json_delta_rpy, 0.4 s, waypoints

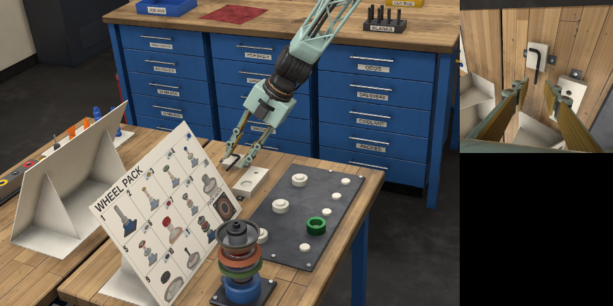R 1016 49 60, 50 19 -85, -86 1 -50, 39. Camera 239 1397 977, 44 -74 -50, -88 -46 -9

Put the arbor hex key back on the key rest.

{"arm": {"position": {"x": -57.3, "y": -0.4, "z": 70.2}, "rotation": {"roll": -0.3, "pitch": -0.2, "yaw": 0.3}, "grip": 0.57}}
